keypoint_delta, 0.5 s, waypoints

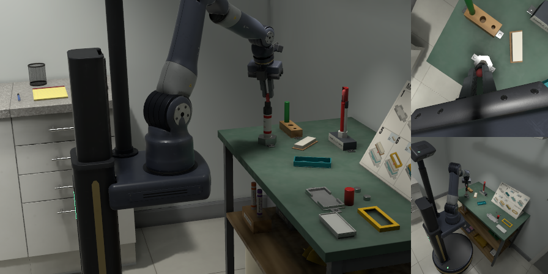R 202 578 2196, 13 96 27, 90 0 -43, 13. Base. Camera 758, -1 32 95, 100 2 0

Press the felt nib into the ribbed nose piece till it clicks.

R500508500512500494488500506
